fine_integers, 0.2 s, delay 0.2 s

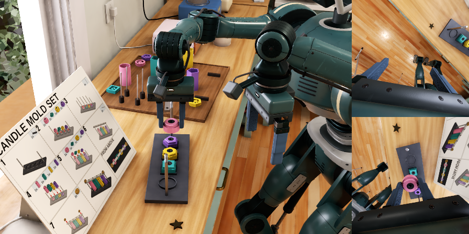R 504 69 185, -1 -2 -100, 96 -28 -1, 40. L 381 336 284, 0 0 -100, 0 -100 0, 110. Base. Camera 733 1017 786, -21 -83 -51, -97 24 0
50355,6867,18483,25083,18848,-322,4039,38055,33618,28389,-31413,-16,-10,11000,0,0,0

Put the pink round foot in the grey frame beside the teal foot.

52155,9973,12167,25132,18812,-116,2936,38051,33591,28397,-31424,-16,-5,11000,2,3,0
